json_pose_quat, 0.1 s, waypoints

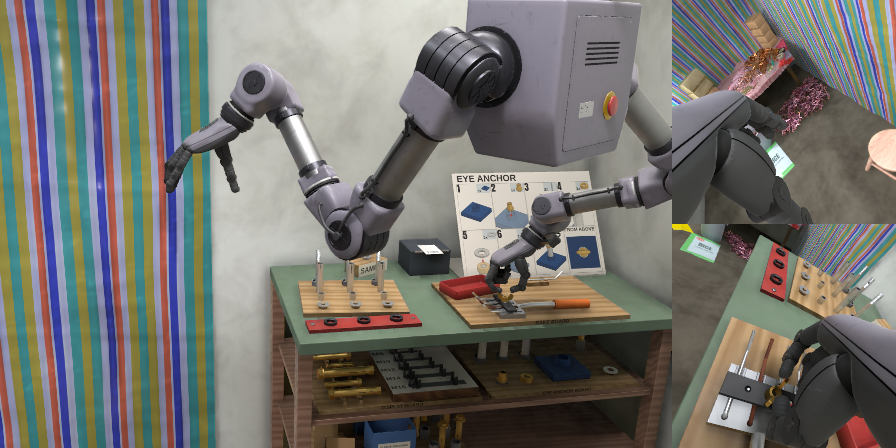R 230 -342 56, -7 6 -100, 77 63 -2, 9, tips 16 29 108, 22 63 109, 5 43 73, -11 40 65, -27 38 59. L 507 352 383, 5 0 -100, -68 -73 -3, 96, tips 15 12 123, 26 -105 124, 5 -106 125, -16 -106 122, -40 -102 103. Base. Camera -596 1169 704, 65 -70 -28, -73 -69 3
{"right": {"position": [0.230, -0.342, 0.056], "rotation": [0.046, -0.427, -0.903, -0.013], "gripper": 0.009, "thumb": [0.016, 0.029, 0.108], "index": [0.022, 0.063, 0.109], "middle": [0.005, 0.043, 0.073], "ring": [-0.011, 0.040, 0.065], "little": [-0.027, 0.038, 0.059]}, "left": {"position": [0.507, 0.352, 0.383], "rotation": [0.009, -0.931, 0.365, -0.024], "gripper": 0.096, "thumb": [0.015, 0.012, 0.123], "index": [0.026, -0.105, 0.124], "middle": [0.005, -0.106, 0.125], "ring": [-0.016, -0.106, 0.122], "little": [-0.040, -0.102, 0.103]}, "base": [0.000, 0.000, 0.000]}

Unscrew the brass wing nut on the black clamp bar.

{"right": {"position": [0.229, -0.342, 0.056], "rotation": [0.032, -0.702, -0.710, -0.028], "thumb": [0.016, 0.030, 0.108], "index": [0.022, 0.062, 0.110], "middle": [0.005, 0.043, 0.074], "ring": [-0.012, 0.040, 0.065], "little": [-0.027, 0.037, 0.059]}, "left": {"position": [0.507, 0.353, 0.383], "rotation": [0.010, -0.931, 0.365, -0.024]}}
